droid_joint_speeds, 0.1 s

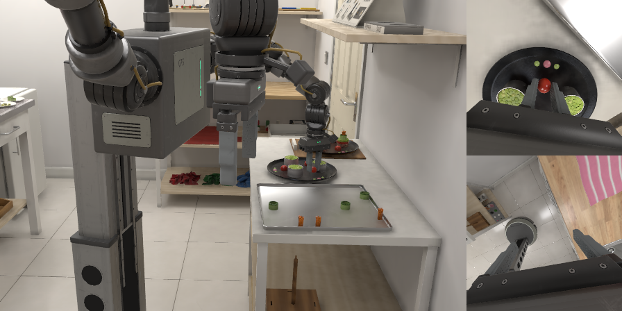R joints -9 131 13 111 -75 38 124, 386 -507 1302, 0 0 -100, 0 -100 0, 110. L joints 85 74 -119 82 -57 3 51, 398 622 919, 0 0 -100, -76 -65 0, 25. Torso joints 872. Base. Camera 541 -1146 1521, -24 92 -30, 97 25 2

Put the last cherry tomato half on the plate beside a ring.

[0.00, 0.00, 0.00, -0.01, 0.00, 0.00, -0.01, 0.00, -0.15, -0.07, -0.01, -0.09, 0.15, 0.02, 0.01, 0.78, -0.001, 0.000, 0.000, 0.00]
